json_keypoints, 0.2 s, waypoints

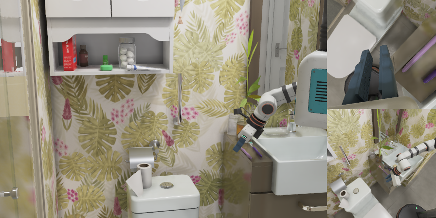R 399 -355 160, 51 -1 -86, 4 -100 3, 18. Camera -78 1199 707, 45 -86 -24, -89 -46 0
{"arm": {"points": [337.6, -354.1, 263.0, 398.7, -335.9, 159.6, 400.1, -373.8, 160.7]}}

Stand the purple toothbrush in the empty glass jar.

{"arm": {"points": [334.7, -358.9, 261.8, 395.8, -349.0, 157.3, 392.0, -386.7, 158.4]}}
